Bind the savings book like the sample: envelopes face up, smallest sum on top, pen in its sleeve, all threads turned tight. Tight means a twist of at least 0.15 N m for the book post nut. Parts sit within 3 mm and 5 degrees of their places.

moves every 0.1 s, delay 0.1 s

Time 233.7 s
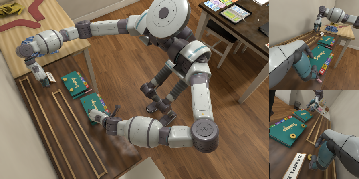C556 R347792458500600498558498418021t524529634i525587636m509554592e404757555 L448789404499580560600503497018t524469633i525415635m509445592e578712340

R496515502 L502503501506487496500
R499506499 L500500501502495499500
L500501500
hold
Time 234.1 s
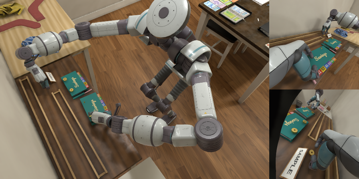C556 R346796459500600499558499418021t524529634i525587636m509554592e405759554 L448790404494577564600500509018t524469633i525415635m509445592e580711340

hold
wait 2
L501500501
hold
hold
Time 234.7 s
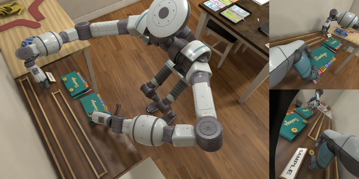C556 R346796459499600499558500418021t524529634i525587636m509554592e405759554 L449790404494577564600500509018t524469633i525415635m509445592e580711340

hold
R502507500 L499502501t500499500i500502500
R503514500 L499504502t500496500i501505500
R503517500 L498507502
R501514500 L498508502t500496500i501504500
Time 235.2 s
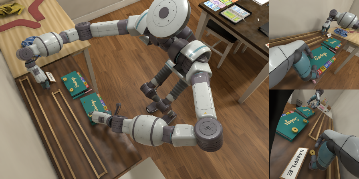C556 R347799459499600499558500418021t524529634i525587636m509554592e405761555 L448791405494577563600500509015t524467633i526418635m509445592e580711340

R500509500 L498509502
R500506500 L499508503t500498500
L499506502t500498500
L499505502500500499500t500501499i500502499
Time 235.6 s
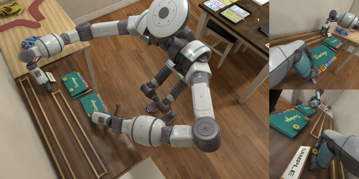C556 R347802459499600499558500418021t524529634i525586635m509554592e405762555 L448794406494577564600500509010t524464633i527421635m509445592e578713340

Ri500501500 L499506501t500498498i500505498m500500498
L499507501t500499500i499500500m500500501
L500507500t500498500i500501500m499500500
R500502500 L500505500t499500501i499497501m499500501
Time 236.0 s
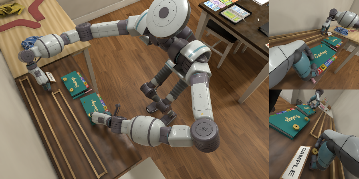C556 R347802459499600499558500418020t524530634i525587635m509554592e405762555 L447797406495577564600500509007t525462632i526423634m509446592e577714340

L500505500
Lt498501502i500498501
hold
Lt497501502
Li499498502
R499501500t500504500i500497501 Lt497502502
R499500500t501507500i501494501 Lt496502502
